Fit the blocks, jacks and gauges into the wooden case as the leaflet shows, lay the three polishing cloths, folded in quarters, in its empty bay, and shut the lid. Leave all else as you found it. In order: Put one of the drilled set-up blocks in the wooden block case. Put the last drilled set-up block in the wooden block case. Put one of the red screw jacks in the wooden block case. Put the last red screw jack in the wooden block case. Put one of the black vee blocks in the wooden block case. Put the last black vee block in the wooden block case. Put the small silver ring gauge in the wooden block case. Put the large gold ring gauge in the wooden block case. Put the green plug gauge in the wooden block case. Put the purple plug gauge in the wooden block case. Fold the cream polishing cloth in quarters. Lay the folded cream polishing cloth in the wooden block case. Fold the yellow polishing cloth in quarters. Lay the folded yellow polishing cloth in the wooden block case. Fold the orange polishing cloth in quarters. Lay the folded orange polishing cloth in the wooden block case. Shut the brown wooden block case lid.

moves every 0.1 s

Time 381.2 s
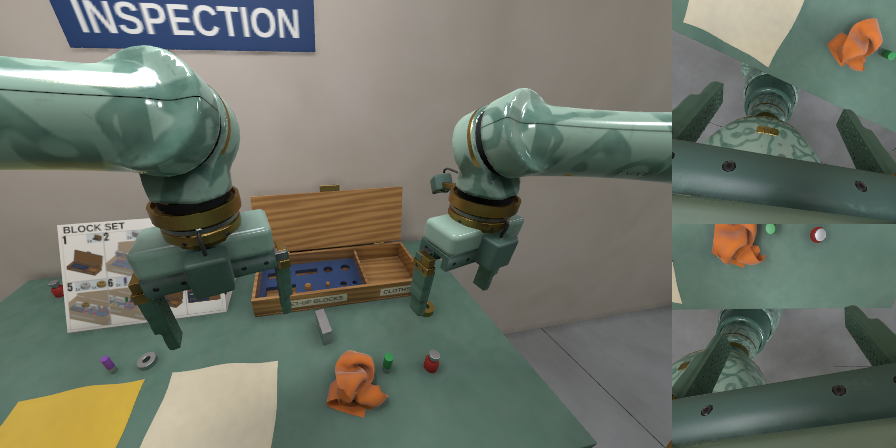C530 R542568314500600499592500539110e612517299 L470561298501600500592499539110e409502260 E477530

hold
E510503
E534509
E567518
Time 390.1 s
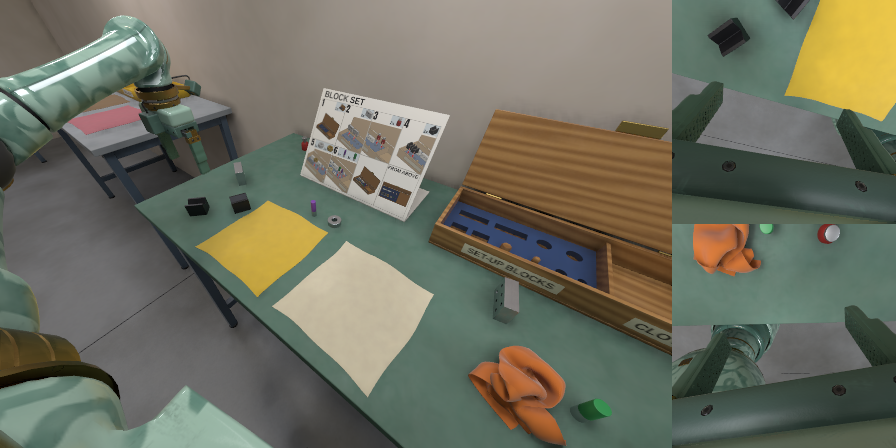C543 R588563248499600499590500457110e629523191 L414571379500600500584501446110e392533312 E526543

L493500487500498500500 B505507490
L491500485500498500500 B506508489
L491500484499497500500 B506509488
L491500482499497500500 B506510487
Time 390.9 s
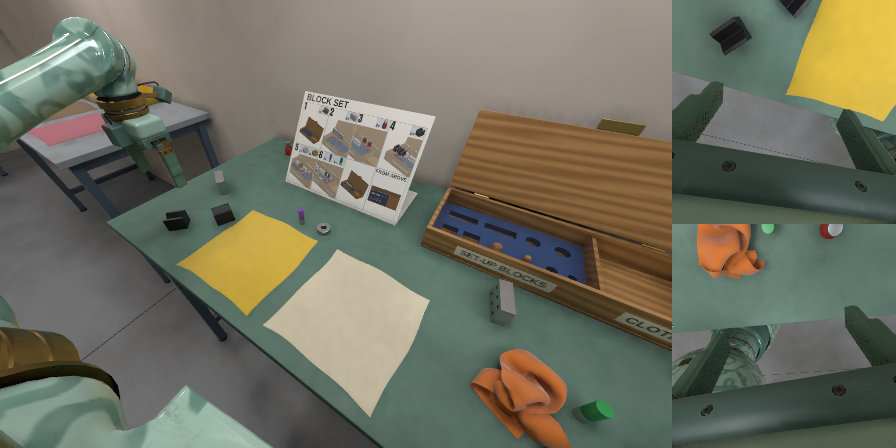C543 R588563248499600499590500457110e629523191 L406571363499600500588501453110e380537299 E526543

L489500476500497500500 B509512483
L490500475500496500500 B509513483
L490499474499496500500 B509513482
L489499473499496500500 B510513481
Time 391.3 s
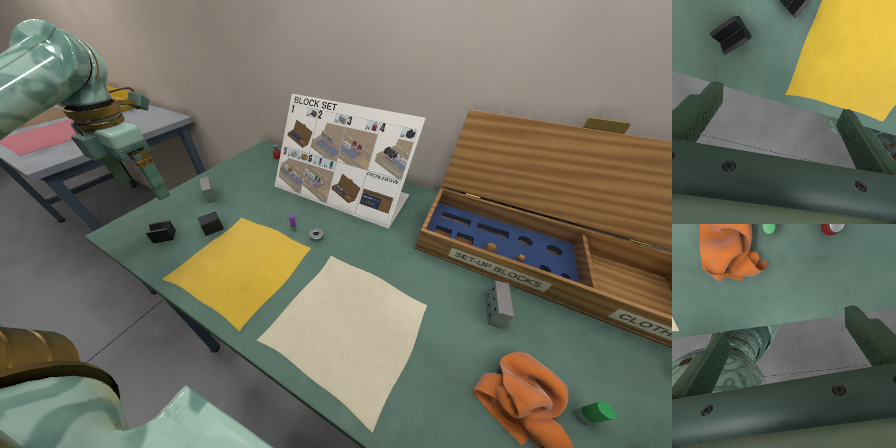C543 R588563248499600499590500457110e629523191 L402571352500600501591501458110e375540290 E526543

L490500473499496500500 B510514481
L490500472499496500500e490509477 B510514481
L490500472499496500500e491509476 B510514480
L491500472500496499500e492508476 B510514480
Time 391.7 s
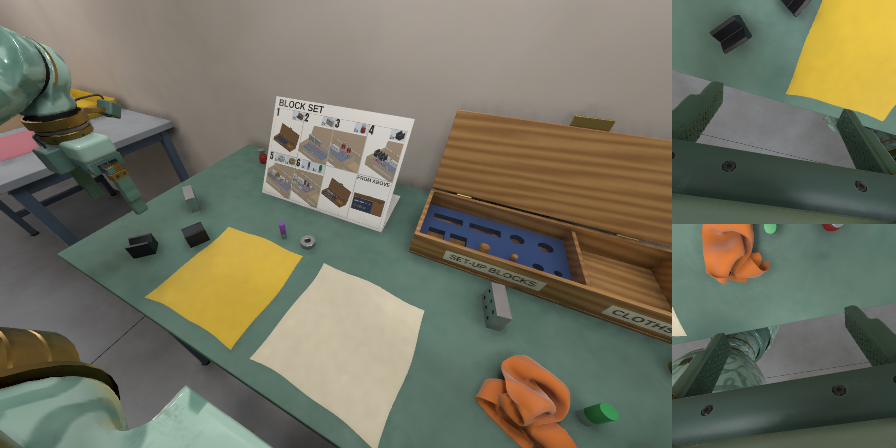C543 R588563248499600499590500457110e629523191 L398571340499600500593501464110e371544280 E526543

L492500472500497499500e493507476 B510514481
L492500472499497500500 B510513482
L492499473499496500500 B510513482
L493499473499496500500 B509513482
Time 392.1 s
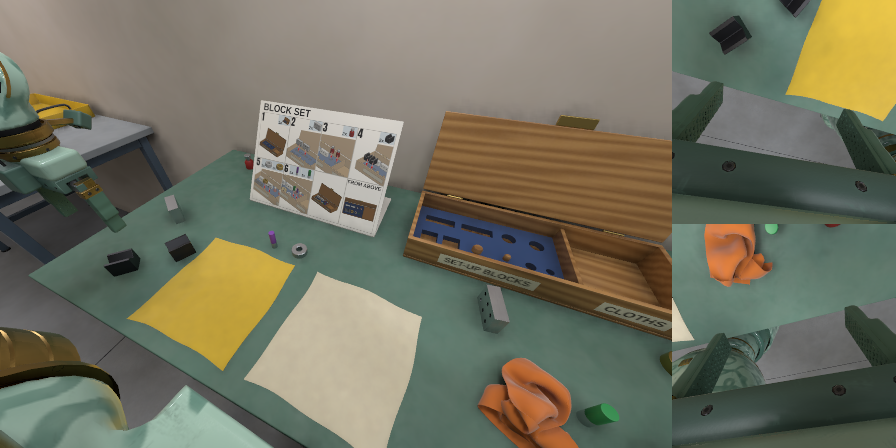C543 R588563248499600499590500457110e629523191 L394571328500600501595500469110e368546268 E526543

L493500475499497500500 B509512483
L494500475500497500500 B509512483
L495500476500496500500e499504476 B508512484
L496499477499496500500 B508511485
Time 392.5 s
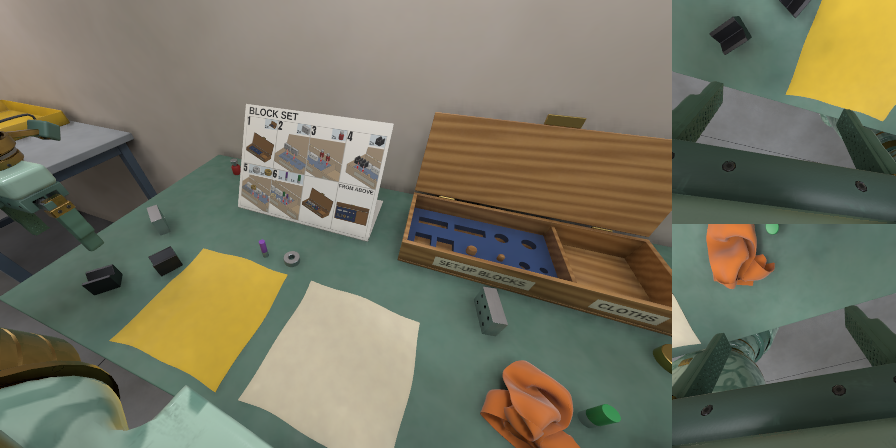C543 R588563248499600499590500457110e629523191 L392571318499600501597501474110e367547257 E526543

L495499479499497500500 B507510486
L497499480500498500500 B507510486
L497500481500498499500 B506509488
L497500483499498499500 B506508489
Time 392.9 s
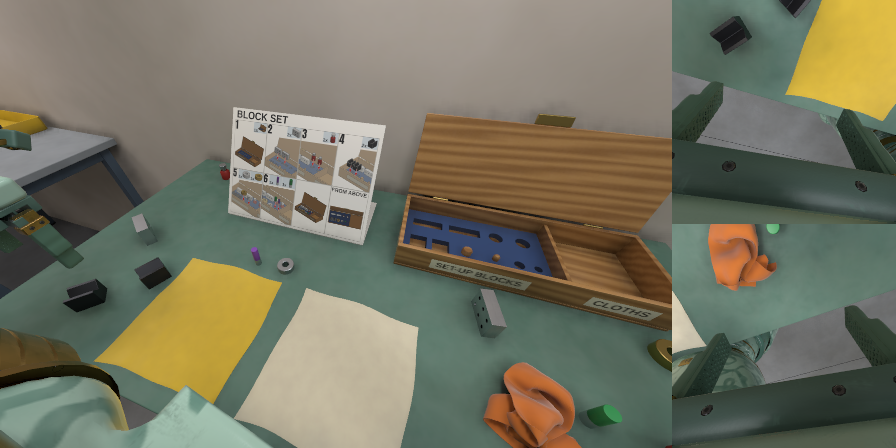C543 R588563248499600499590500457110e629523191 L390571309500600501598500478110e367547248 E526543

L497500485499498500500 B505507490
L499499487500498500500 B504506491
L499499489 B504505493
L499500491500499500500 B503504494
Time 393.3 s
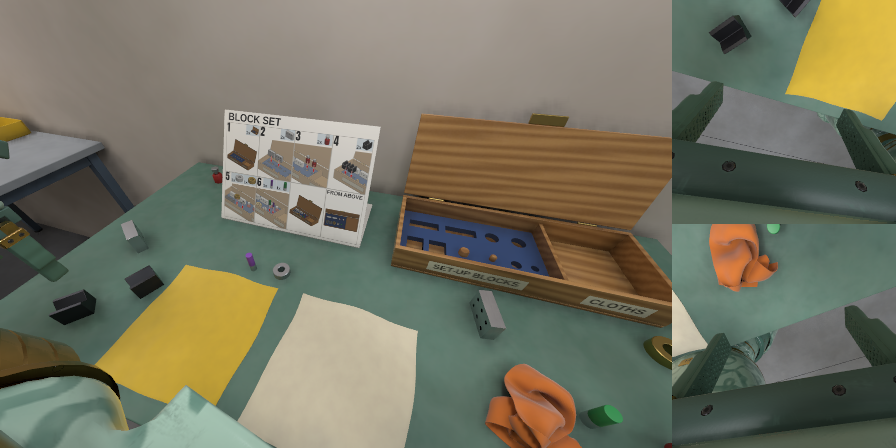C543 R588563248499600499590500457110e629523191 L389571303500600500598500480110e368547242 E526543

L499500494 B502503496
L499499495 B502503497
hold
L500500499500499500500
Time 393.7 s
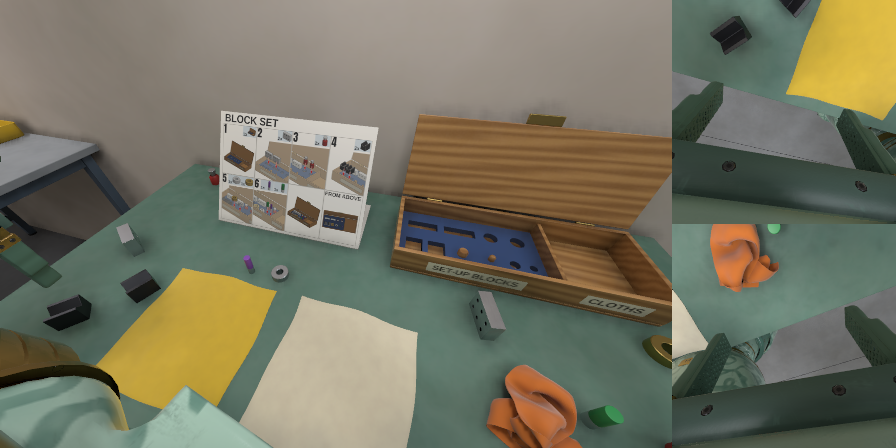C543 R588563248499600499590500457110e629523191 L389571301500600500598500481110e369546239 E526543

hold
hold
hold
L494507516500505500500e498502514
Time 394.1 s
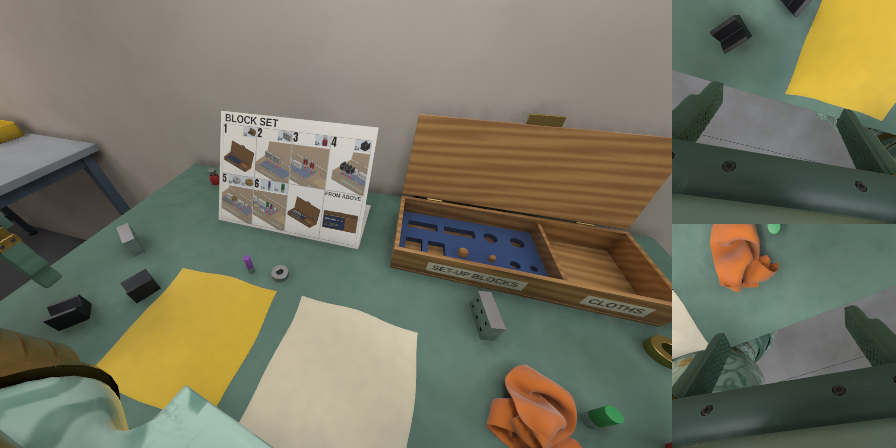C543 R588563248499600499590500457110e629523191 L389571301500600500598500482110e369546239 E526543

L488515532500510500500e496503524
L485518540500512500500e496501529
L485517540500512500500e497500529
L485517539500512500500e498499529
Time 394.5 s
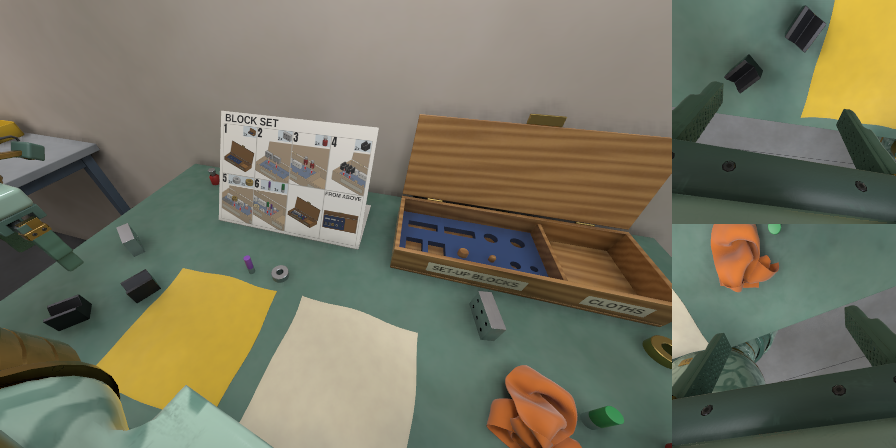C543 R588563248499600499590500457110e629523191 L383578317501600499594499466110e367547251 E526543

L485517538501512501500
L485517539501513501500
L485517540501513500500
L485517540501512500500
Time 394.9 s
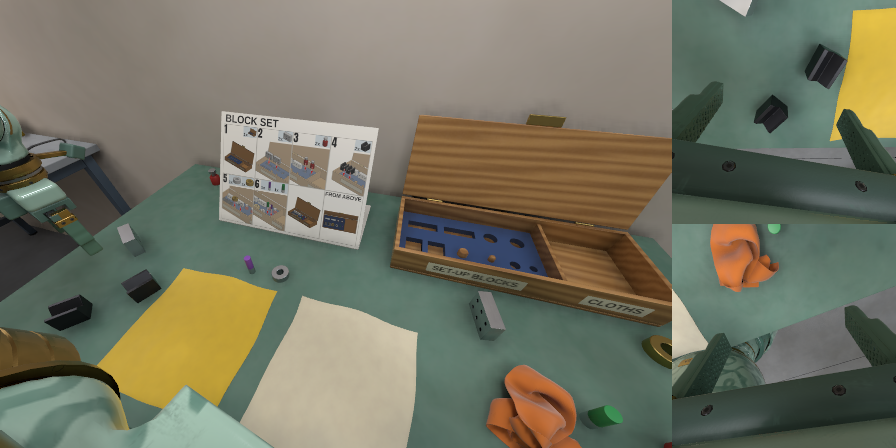C543 R588564249499600499590500457110e629523191 L377586334501600499586499449110e368549265 E526543

L485517539501512501500e507506533
L485516538501512501500
L485516539501512501500
L485517540501512501500
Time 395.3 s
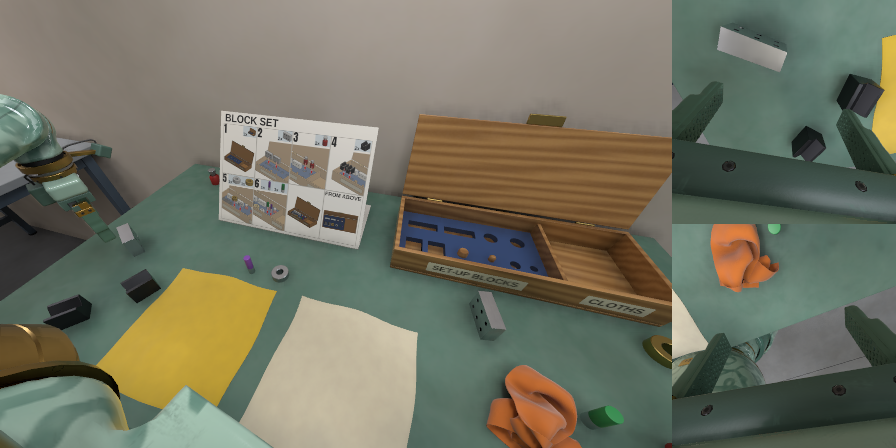C543 R588563248499600499590500457110e629523191 L371593350501600498576498435110e371548280 E526543

L486515537502511500500
L490509523502507500500
hold
hold
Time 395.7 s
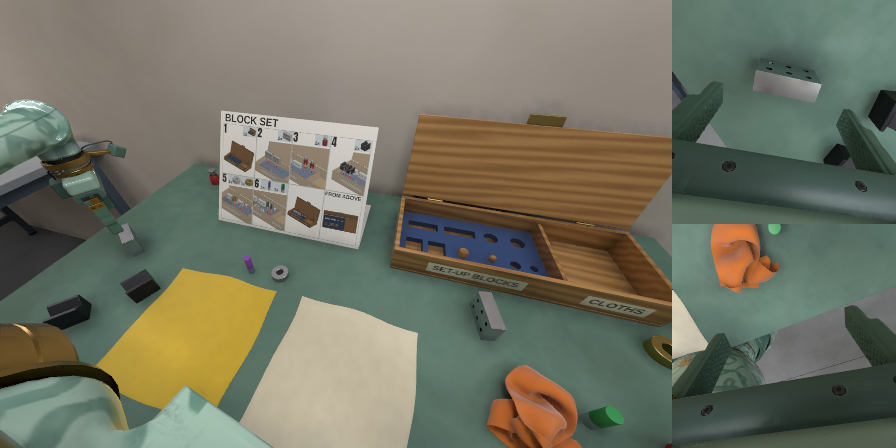C543 R588563248499600499590500457110e629523191 L367598361501600499568499427110e375544289 E526543

L500499500501500501500
L500502500501500501490
L501517499
L502531498
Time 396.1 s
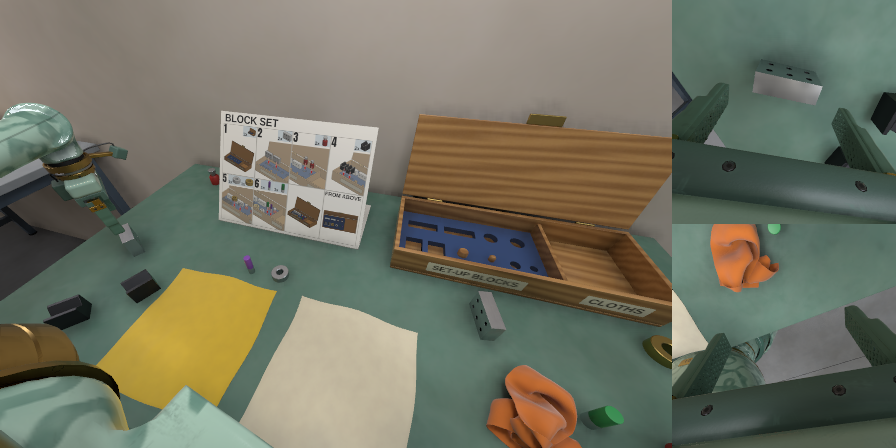C543 R588563248499600499590500457110e629523191 L367601361500600500568500427100e374544289 E526543

L502529499
L501521500500501500495
L500517500
L500515500501500500500
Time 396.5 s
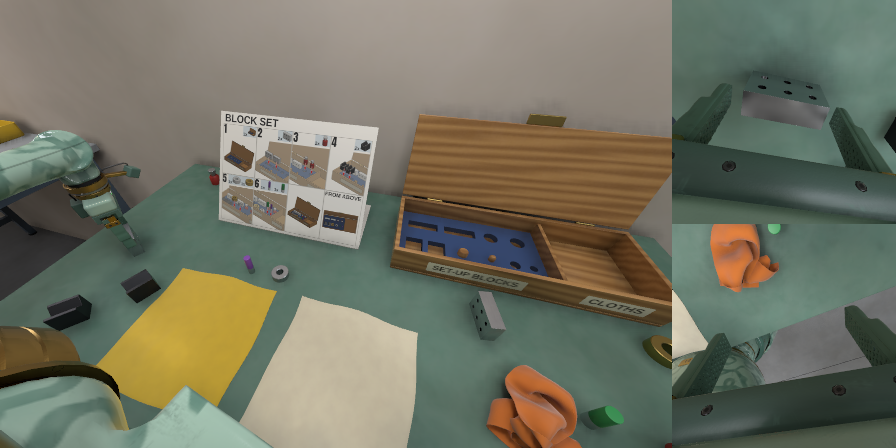C543 R588563248499600499590500457110e629523191 L368612360500600500568500426095e375544290 E526543

L500509500
hold
hold
hold
hold
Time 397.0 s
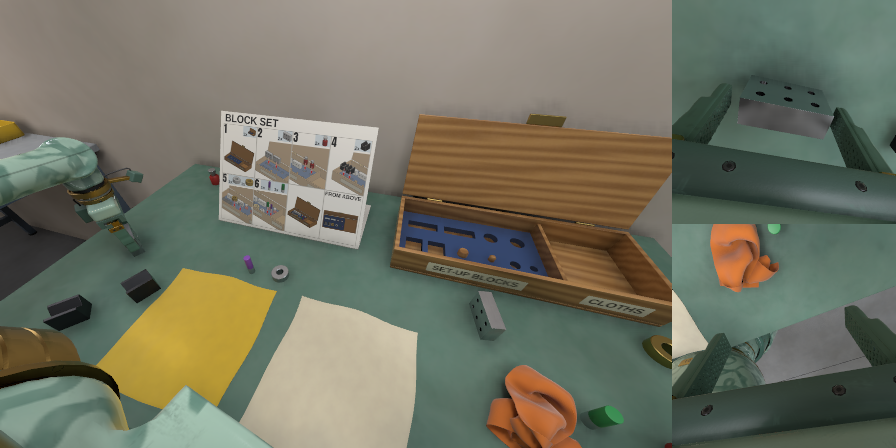C543 R588563248499600499590500457110e629523191 L368614361500600501568501427095e375545290 E526543

L500500499500500500460
L500500499499500500460
L500500499499500500460
L500500500500500500490
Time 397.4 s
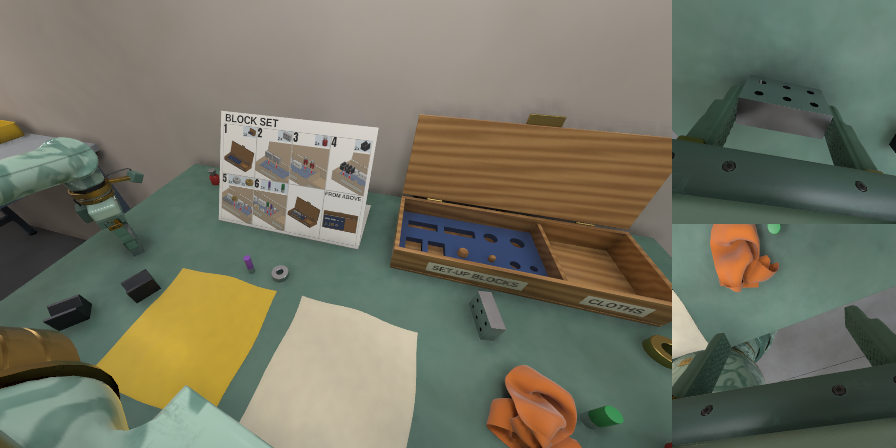C543 R588563248499600499590500457110e629523191 L368614360499600500568500427076e375544290 E526543

L500500500500500500490
L500500500500500500490
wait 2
L500490500
L500480500
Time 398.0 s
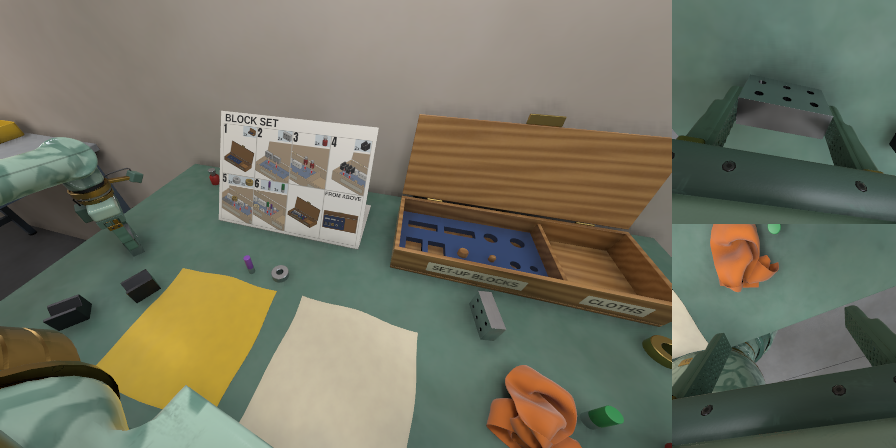C543 R588563248499600499590500457110e629523191 L368613360499600500568500427076e375544289 E526543

L501474500
L503471500500499500500
L510471498500495500500
L518473497500492499500
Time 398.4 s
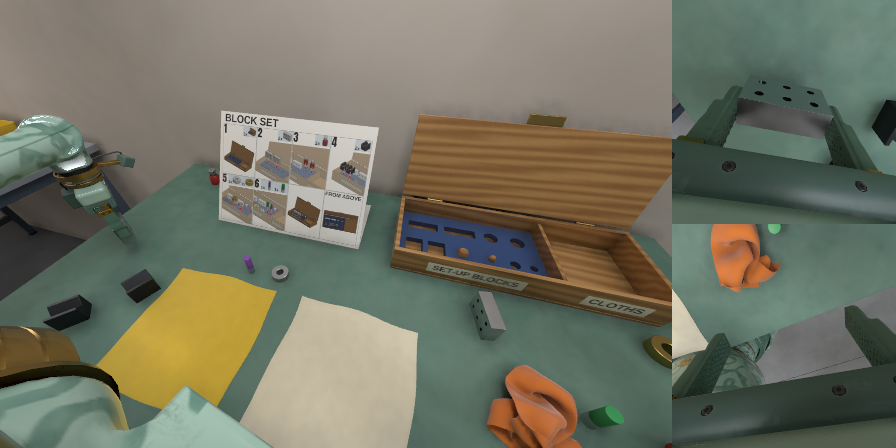C543 R588563248499600499590500457110e629523191 L368604360499600500569500428076e374544288 E526543

L522474496500490499500
L525475496500489500500
L535482494500487500500
L545489493500485500500
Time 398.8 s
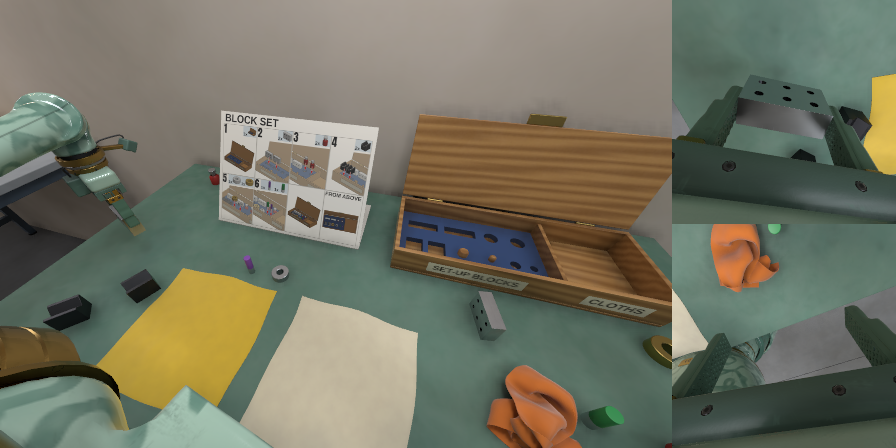C543 R588563248499600499590500457110e629523191 L381594358500600500581500442076e373544286 E526543

L550493492500484500500
L552494491500483500500
L551494491500484499500
L550494491500484499500
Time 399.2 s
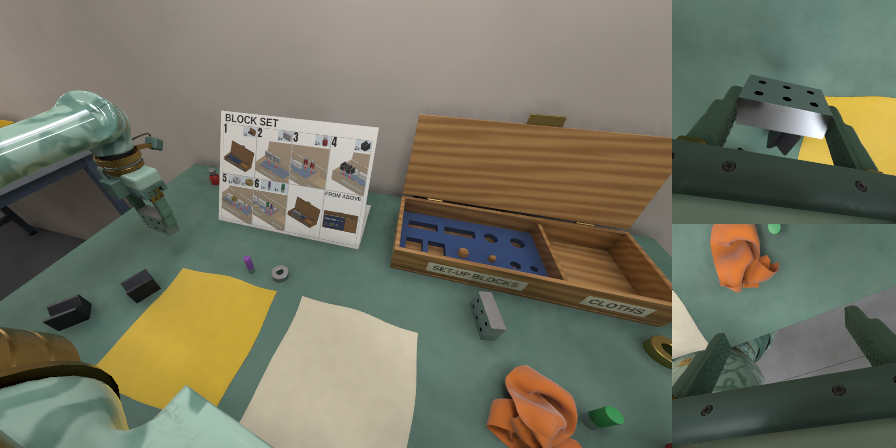C543 R588563248499600499590500457110e629523191 L402592354500600500593500463076e374542288 E526543

L551494491500483500500
L552493491500483500500
L551493491500484500500
L551494491501484500500
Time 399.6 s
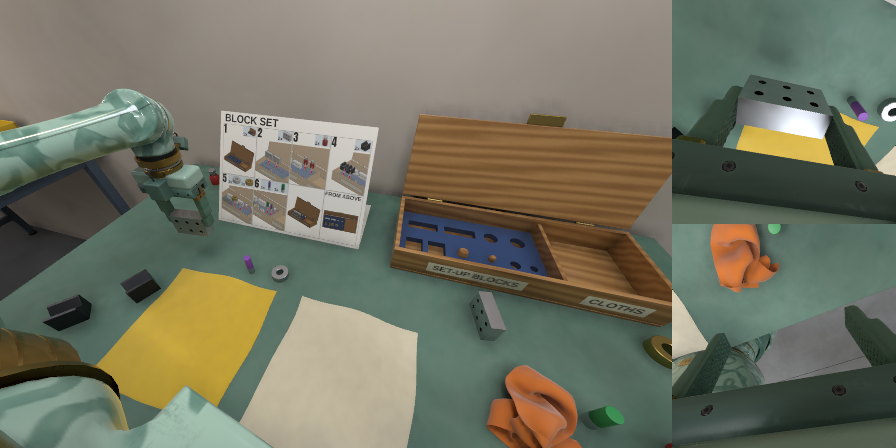C543 R588563248499600499590500457110e629523191 L423591351500600500599500487076e378540295 E526543

L551494491501483500500
Re500501500 L551493491500483499500e519487526
L551493491500484499500
L547493492501485500500
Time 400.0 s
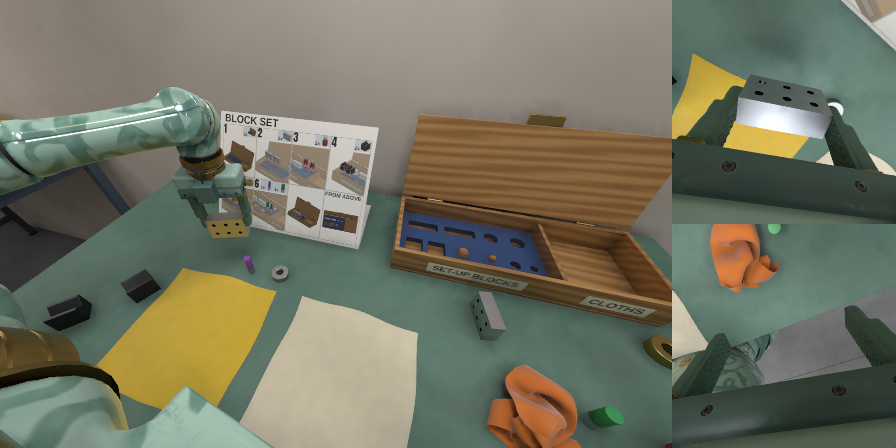C543 R588563248499600499590500457110e629523191 L445589347500600500599500512076e386536306 E526543

L530496494500490500500
hold
hold
L499497499
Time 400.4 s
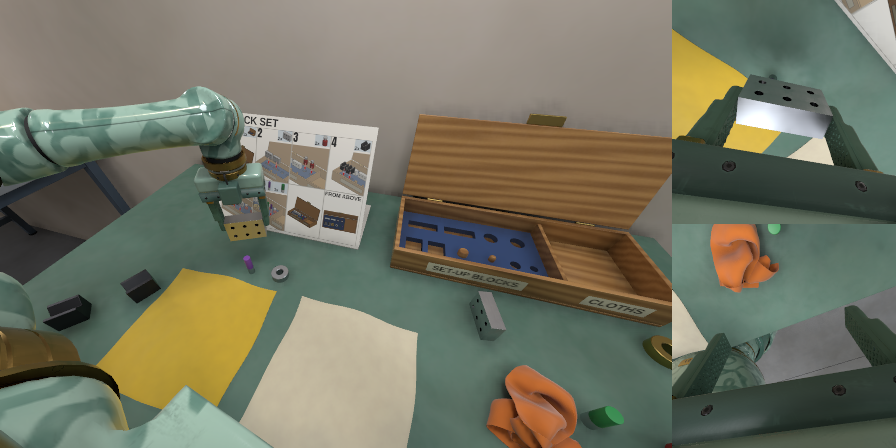C543 R588563248499600499590500457110e629523191 L452589346500600499598500521076e390534310 E526543

B500500499
B501499492
B502496479
B503493465
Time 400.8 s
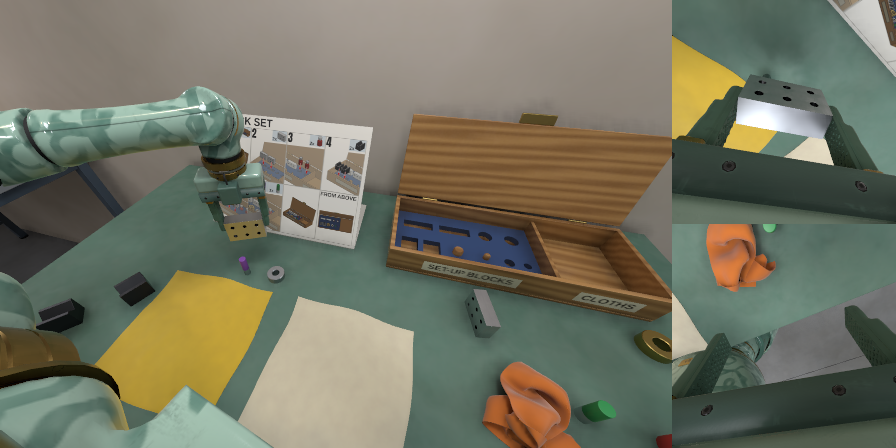C543 R588563248499600499590500457110e630523189 L453589345500600499598500521076e392534311 E526543

B504491452
B504489440
B504487433
B505486428
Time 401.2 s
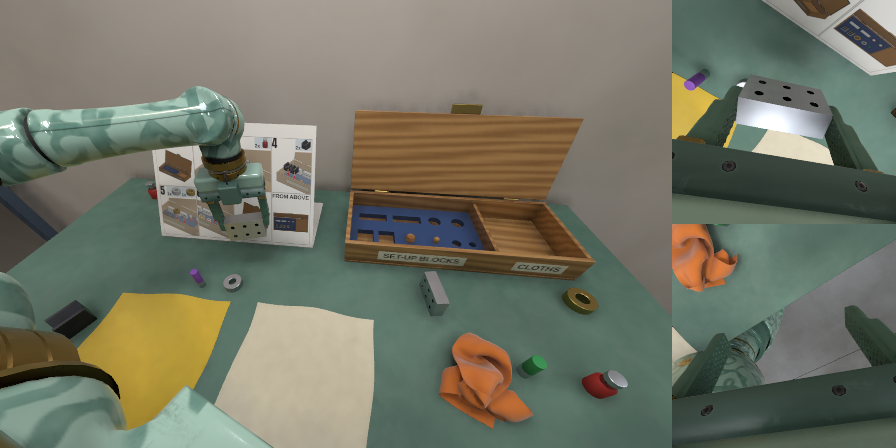C543 R588563248499600499590500457110e629523191 L453589345500600499598500521076e390534310 E526543

B506486427
B505487431
B505488436
B504490445
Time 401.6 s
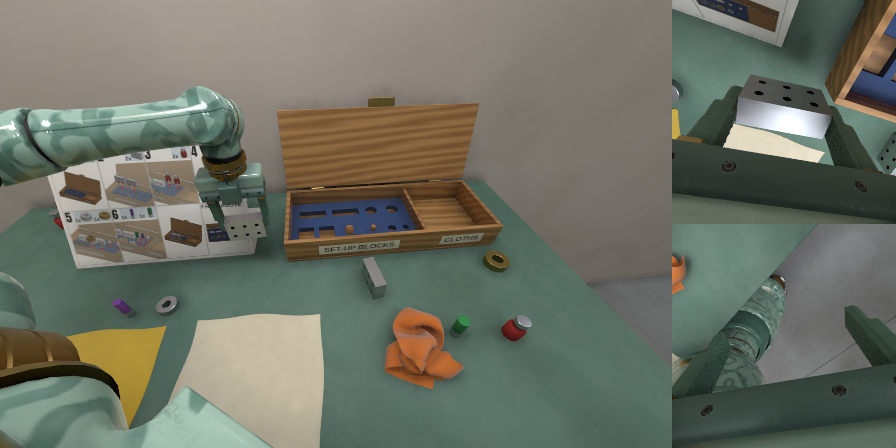C543 R588564248499600499590500457110e629523191 L452589346500600499598500521076e390534310 E526543

B503492455
B502494470
B502497485
hold
